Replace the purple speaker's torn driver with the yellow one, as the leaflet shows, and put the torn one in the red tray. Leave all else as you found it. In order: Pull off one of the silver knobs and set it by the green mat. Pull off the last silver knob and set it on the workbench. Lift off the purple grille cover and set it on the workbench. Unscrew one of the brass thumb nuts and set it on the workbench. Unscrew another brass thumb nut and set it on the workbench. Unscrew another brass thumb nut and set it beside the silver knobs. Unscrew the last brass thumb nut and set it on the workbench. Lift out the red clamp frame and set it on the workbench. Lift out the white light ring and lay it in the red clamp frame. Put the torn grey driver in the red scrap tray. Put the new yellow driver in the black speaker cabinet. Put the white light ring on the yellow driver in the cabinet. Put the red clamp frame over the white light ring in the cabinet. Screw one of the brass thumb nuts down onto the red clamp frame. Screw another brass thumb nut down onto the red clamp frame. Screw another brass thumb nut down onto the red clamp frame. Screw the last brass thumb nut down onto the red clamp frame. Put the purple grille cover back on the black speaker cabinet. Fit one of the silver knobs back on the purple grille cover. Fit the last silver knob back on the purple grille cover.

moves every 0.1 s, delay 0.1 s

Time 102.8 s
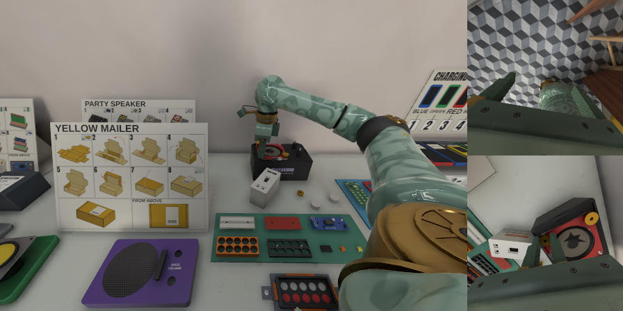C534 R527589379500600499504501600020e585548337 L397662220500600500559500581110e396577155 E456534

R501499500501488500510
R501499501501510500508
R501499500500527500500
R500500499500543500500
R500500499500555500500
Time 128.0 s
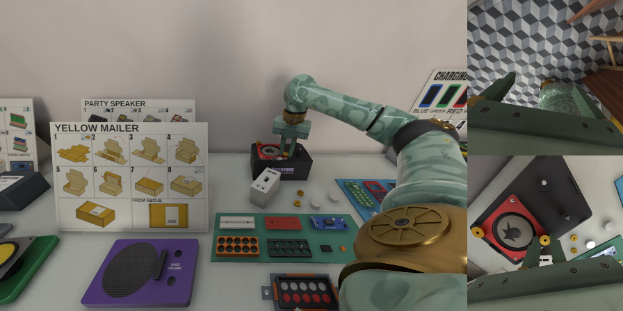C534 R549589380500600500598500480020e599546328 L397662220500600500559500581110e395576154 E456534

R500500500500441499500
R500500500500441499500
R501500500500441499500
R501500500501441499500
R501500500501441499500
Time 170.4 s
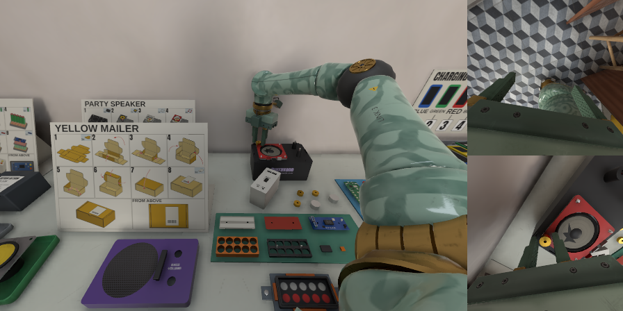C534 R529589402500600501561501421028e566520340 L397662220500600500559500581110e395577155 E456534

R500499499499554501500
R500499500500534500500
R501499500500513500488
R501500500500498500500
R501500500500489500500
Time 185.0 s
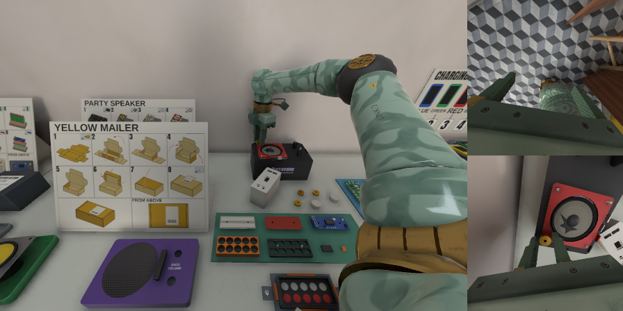C534 R529588401500600501523501403028e564517339 L398662220500600500559500581110e396576154 E456534

R501499500500512500488
R501500500500498500500
R500500500500489500500
R500500500500470500500
R500500500500452500493
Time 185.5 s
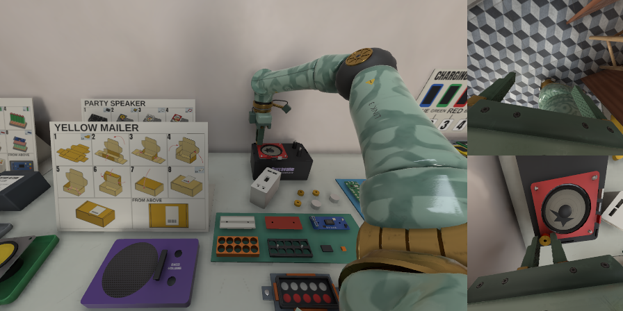C534 R529588401500600501514501401021e564517340 L398662220500600500559500581110e395576154 E456534

R500500500501443499500
R500500499501442499500
R500500499500441499500
R500500499500441500500
R500500499500441500500
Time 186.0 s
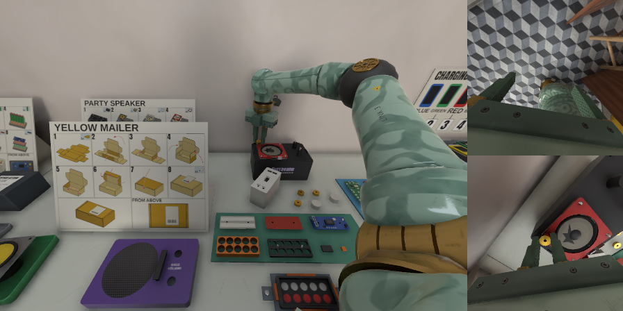C534 R529588401500600501592500461021e568522340 L398662220500600500559500581110e395576154 E456534

R500500499500441499500e505512502
R500500499500442499500
R501500499500442499500
R501500499500442499500
R501500499501441499500
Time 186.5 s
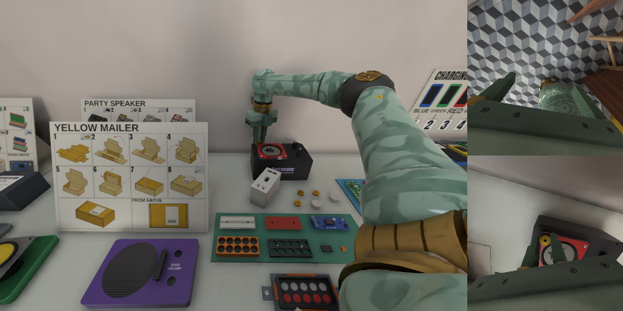C534 R529588401499600500578500562021e570527341 L398662220500600500559500581110e396576154 E456534

R500500499501441499500
R500500499501441499500e502510502 Le500500500
R501500499501442499500
R501501500501441499500
R501501500501441499500
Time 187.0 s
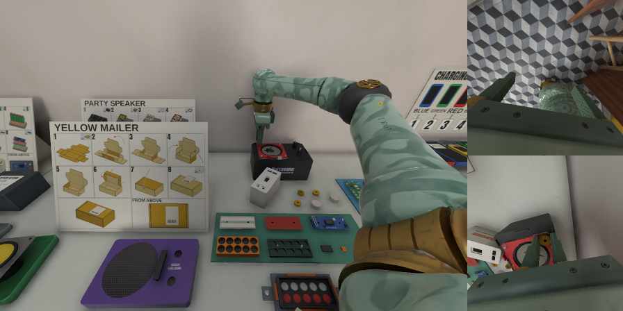C534 R529588401499600500483499598021e571531342 L398662220500600500559500581110e396576154 E456534

R500501500501445499500
R500501500500465500500
R501501500500487500500
hold
hold
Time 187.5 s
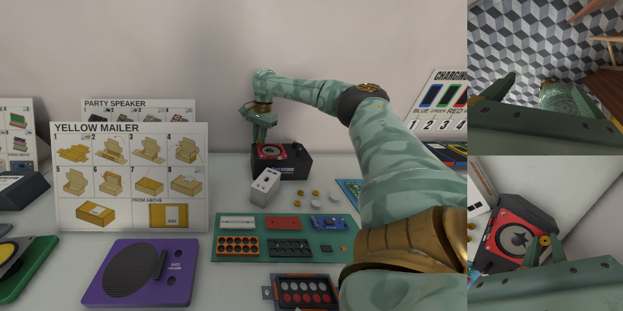C534 R529588401500600500427499569021e571532342 L398662220500600500559500581110e396576154 E456534

R500500500500507500510
R500500500500517500507
R500500500500535500500e500499499
R500499499500552500500
R500499499500560501500
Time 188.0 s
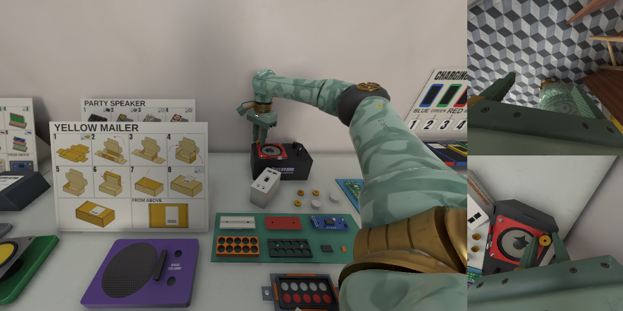C534 R529588401500600500457500590028e571531342 L398662220500600500559500581110e395576154 E456534

R500499499500561501500
R501499500500561501500e499494499
R501499500499561501500
R500499500499561501500
R500499499499562501500
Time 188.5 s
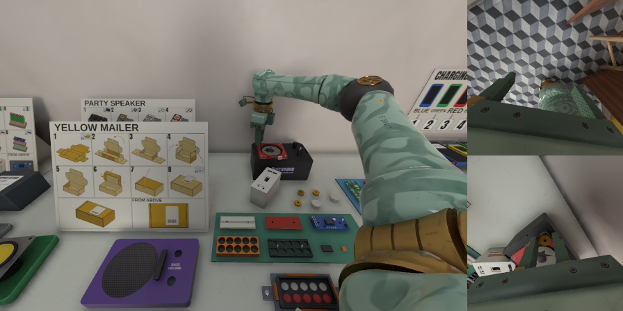C534 R529588401500600501561500579028e570527341 L398661220500600500559500581110e395576154 E456534

R500499499500562501500e499494499
R501499500500557500500
R501500500499536500500
R500500500500513500488
R500499499500497500500
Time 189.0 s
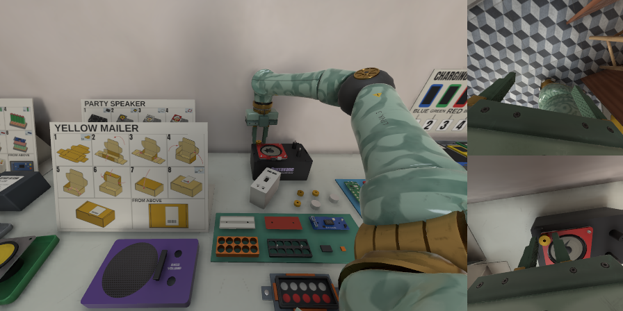C534 R529589401500600500600500502027e569525341 L397662220500600500559500581110e396576154 E456534

R500499499500487500500
R500499499500468500500
R500499499500450500493
R500499499500441500500
R500499499501439499500
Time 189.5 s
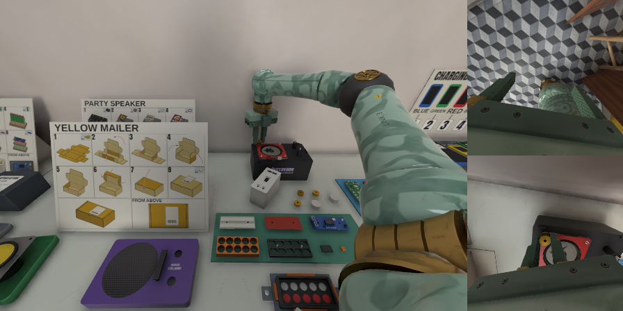C534 R529589401500600500584500554021e570527341 L397662220500600500559500581110e395576154 E456534

R500498499501439499500e504509501
R500497499501439499500
R500497499501439499500
R500497499501439500500
R501497499501439499500
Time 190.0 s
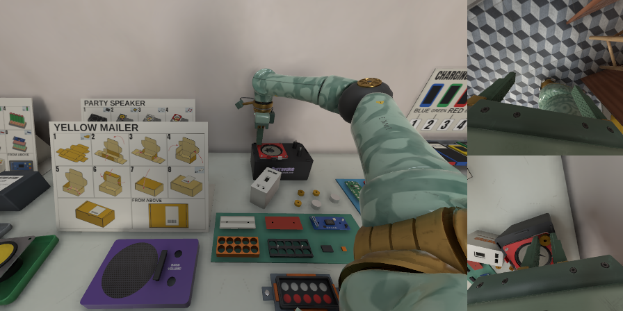C534 R529588401500600501489499599021e571530342 L398661220500600500559500581110e395576154 E456534

R501499500500443499500e501508501 Le500500500
R500500500500463499500
R500500500500486500500
hold
hold
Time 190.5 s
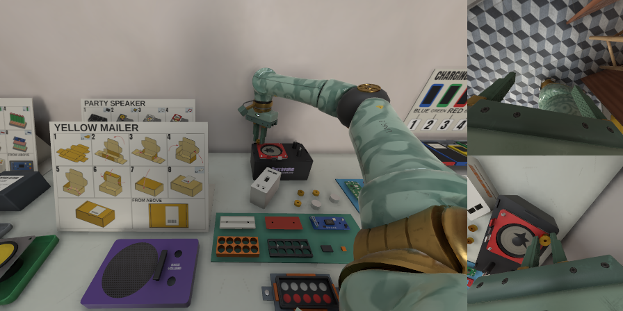C534 R529587401500600501430500571021e571533342 L398662220500600500559500581110e395576154 E456534

hold
R501494499
R499489499499501500500
R492486496499504500500
R482489492500509500500
R471502488500514500500
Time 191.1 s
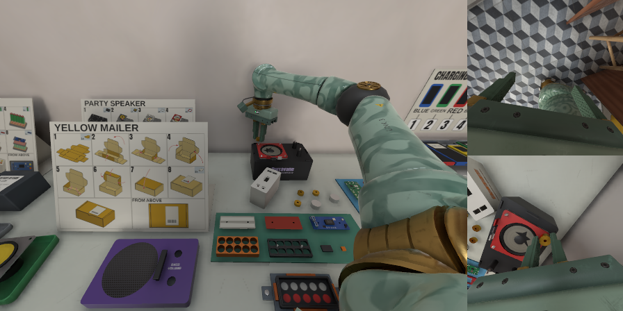C534 R527583400500600500433500574021e569530342 L398662220500600500559500581110e395576154 E456534

R463516485500517500500
R463529485499517500500
R466535486500516501500
R470538487500514501500
R473537489500513501500
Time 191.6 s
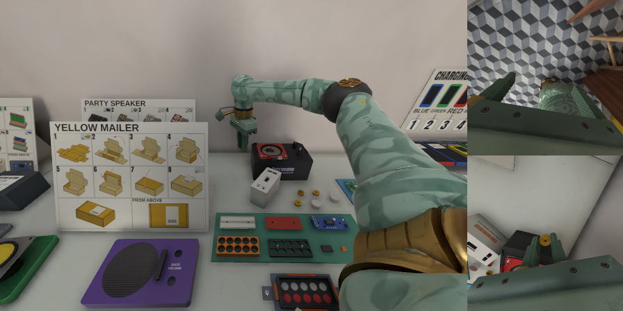C534 R509596393500600500458500591021e560531344 L398662220500600500559500581110e395576154 E456534

R482535492500509500500e481503503
R490531496500505500500e485503502
R497521499
R500514499
R500509500
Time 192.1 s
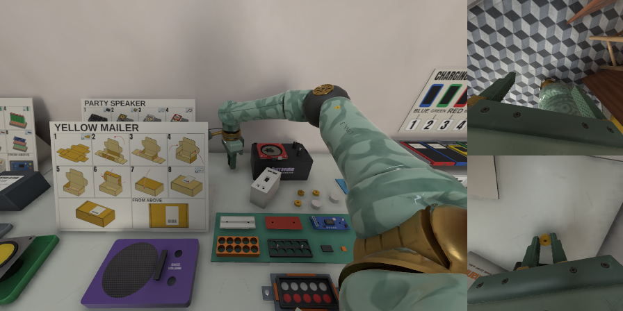C534 R502611391500600500468501595021e553534346 L398662220500600500559500581110e395576154 E456534

R500506500
hold
hold
hold
R500500500
hold
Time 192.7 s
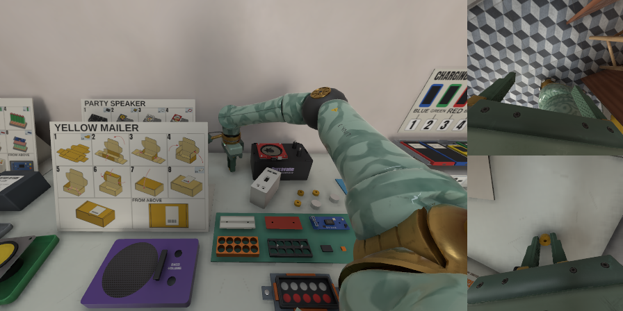C534 R502613391500600500468500595021e553535346 L398662220500600500559500581110e395576154 E456534

hold
hold
R501500500500500500510
R501500500500500500507
hold
hold
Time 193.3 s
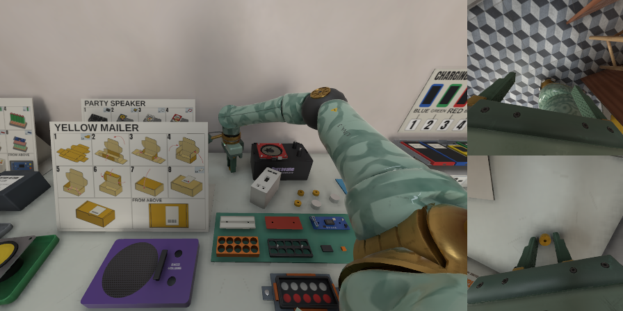C534 R502613391500600500468500595028e553535346 L398662220500600500559500581110e395576154 E456534

hold
R500495499
R501490499
R505481498500501501500
R510471496500503500500
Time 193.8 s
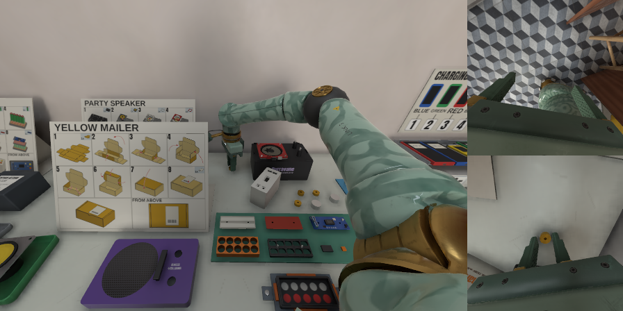C534 R503609391500600500468500595028e555533345 L398662220500600500559500581110e396576154 E456534

R519462492500506500500
R527457488500508500487
R534456485500510500500
R537458484499511499500
R542469483499512499500
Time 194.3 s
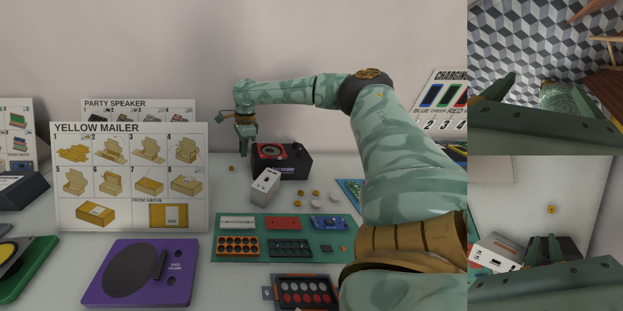C534 R516588385499600501483499599015e573524340 L398662220500600500559500581110e395576154 E456534

R546484481499514499500e548514483
R542496482499513499500e542522485
R533502486499510499500e531520487
R519503492
R508502496499502499500
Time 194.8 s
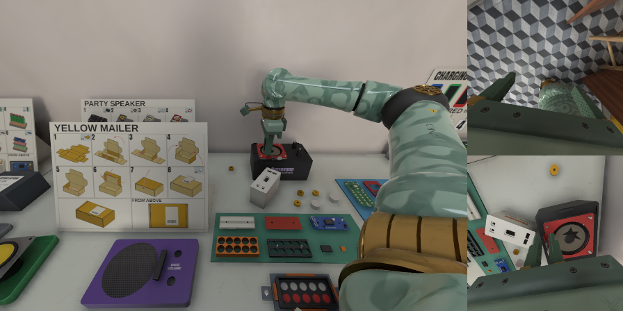C534 R534585377499600500501500600015e591532333 L398662220500600500559500581110e395576154 E456534

hold
hold
R500508500
R499515500501499500500
R499512500
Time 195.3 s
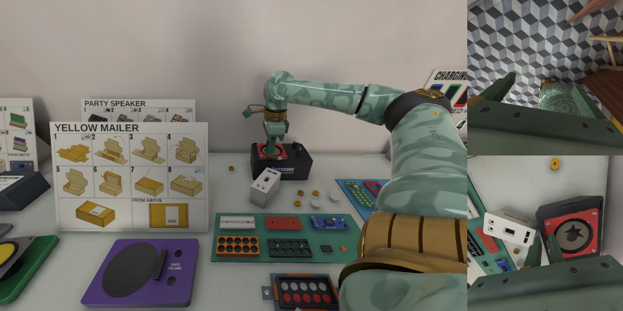C534 R534588377500600500501500600015e591533333 L398662220500600500559500581110e395576154 E456534

R500504500
hold
hold
R501500500500500500485
hold
hold
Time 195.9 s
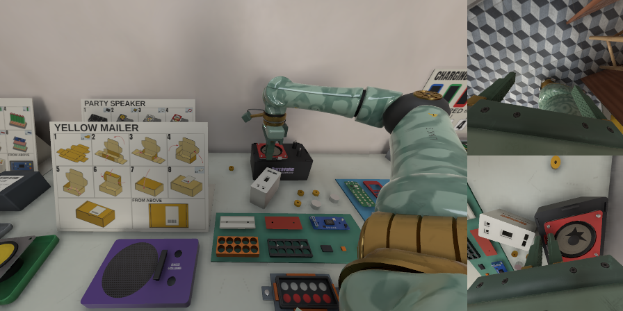C534 R534590377500600500501500600001e591534333 L398662220500600500559500581110e395576154 E456534

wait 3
R500495499
R500491499
R500488500
R502486500
R509481501
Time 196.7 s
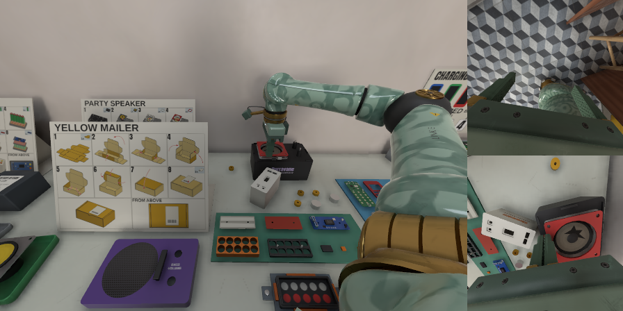C534 R534586377500600500501500600001e592532332 L398662220500600500559500581110e395576154 E456534

R518478502
R533483504
R547491507
R554497508
R554500508
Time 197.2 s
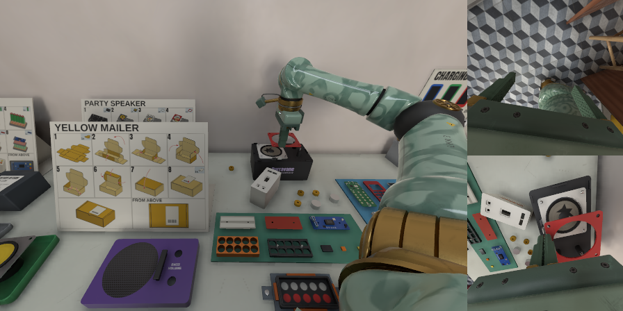C534 R550578379499600500501500600001e600543327 L398662220500600500559500581110e395576154 E456534

R553502508500499499500
R553504508e510522490
R554508508e510515489
R553513507e510513488
R548519507e508512490
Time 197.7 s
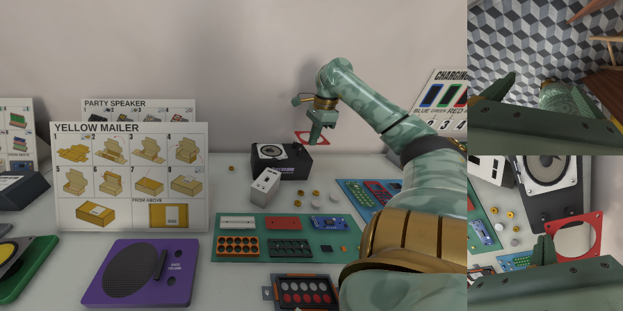C534 R577581383499600500500500600001e605555322 L397662220500600500559500581110e395576154 E456534

R544525506e507513490
R534529505e505514491
R523532503e502518493
R512533502e500519494
R506535501e498521495
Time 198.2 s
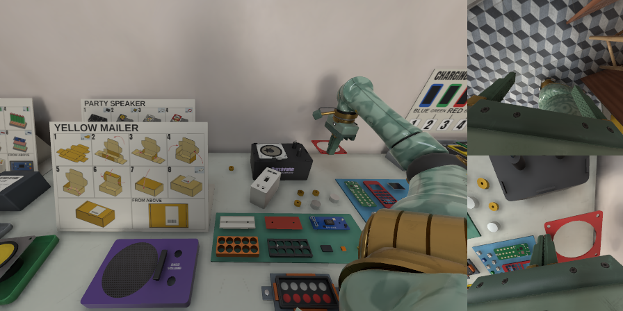C534 R595595385500600500500500600001e607563318 L398662220500600500559500581110e395576154 E456534

R503535500
R501532500
R500524500
R500516500
R500510499
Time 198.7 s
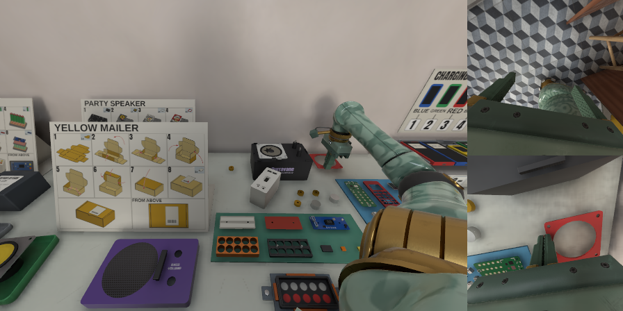C534 R595611385500600500500500600001e605571316 L397662220500600500559500581110e395576154 E456534

R500506499
R500503500
hold
hold
R501500500500500500512
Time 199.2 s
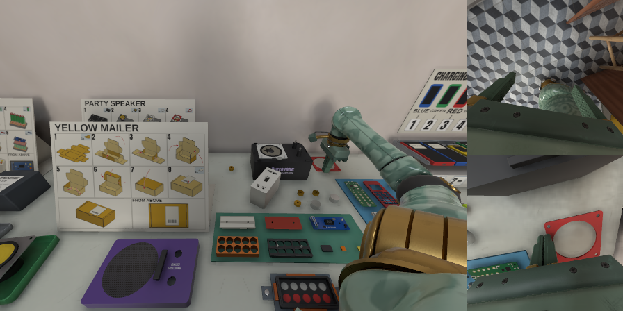C534 R595613386500600500500500600001e605572315 L398662220500600500559500581110e395576154 E456534

hold
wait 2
R500499499
R500495499
R500489499
R499479500
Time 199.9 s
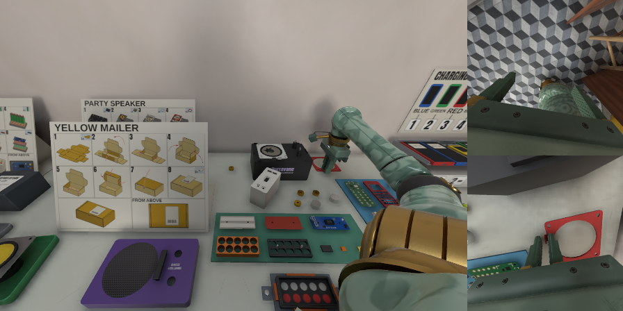C534 R595612385500600500500500600013e606571315 L397662220500600500559500581110e395576154 E456534

R496471499
R486464497
R474460495
R465460493
R460462492
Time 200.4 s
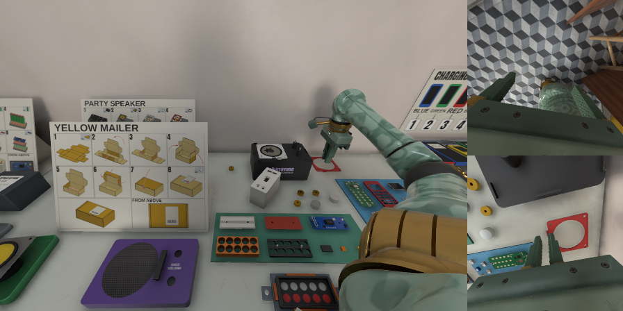C534 R588595384500600501500499600013e607560318 L397662220500600500559500581110e395576154 E456534

R457466491
R455470491
R452480490
R449492490499501501500
R449503490
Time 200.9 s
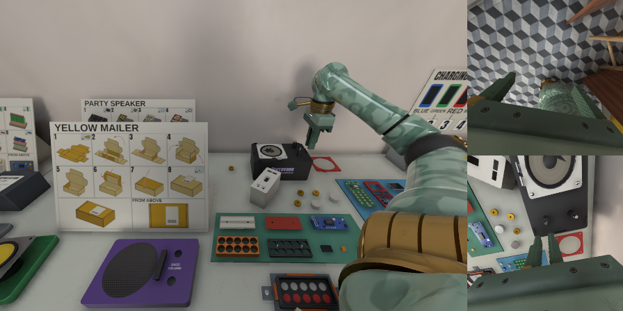C534 R565581380501600501500499600013e603548325 L397662220500600500559500581110e395576154 E456534

R452510491
R463513493
R473512495
R486507497
hold
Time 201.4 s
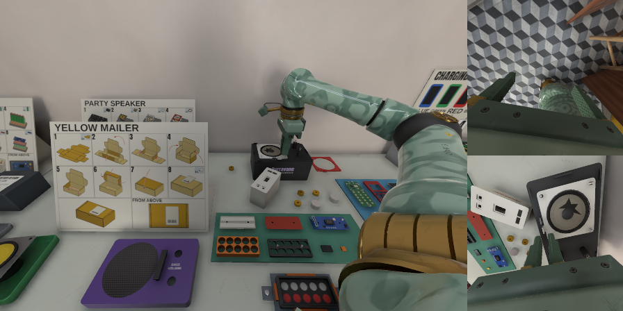C534 R545586377501600500501500600013e598541329 L398662220500600500559500581110e395576154 E456534

hold
hold
R500508500
R500515500500501501500
R500512500
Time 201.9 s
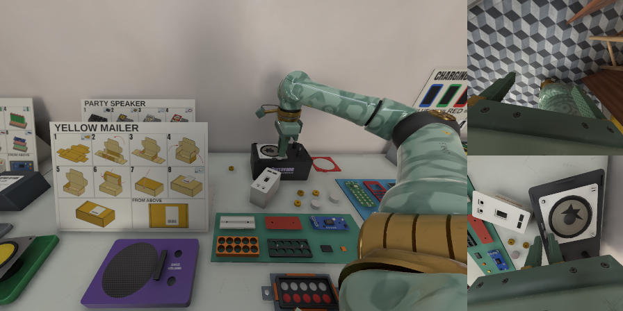C534 R545588377500600500501500600013e598542329 L398662220500600500559500581110e395576154 E456534

hold
R500500499
R500500499500500500487
hold
hold
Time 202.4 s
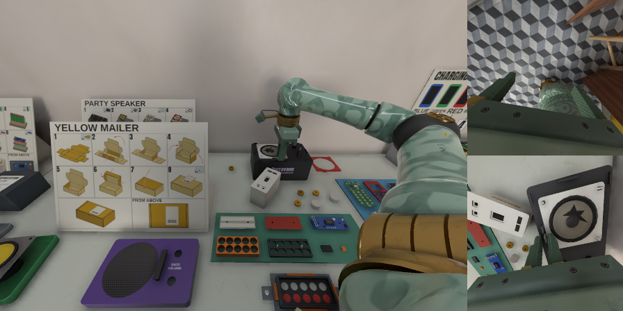C534 R544591377499600500502500600001e598543329 L397662220500600500559500581110e395576154 E456534

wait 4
R501499500
hold
hold
Re500498500
Re500498500
Re500499500
R501500500e500500500
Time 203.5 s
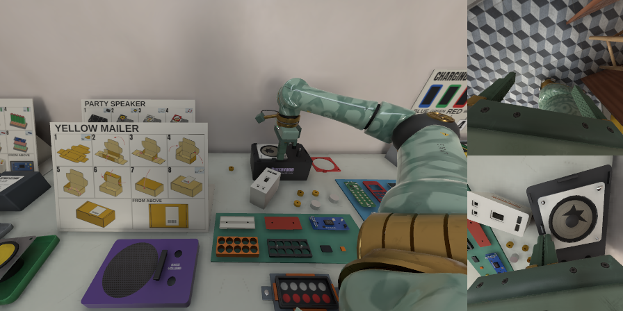C534 R544591377499600500501500600001e598543329 L397662220500600500559500581110e395577155 E456534

Re500500500
Re500500500
Re499461495 Le499500500
hold
R504499500
hold
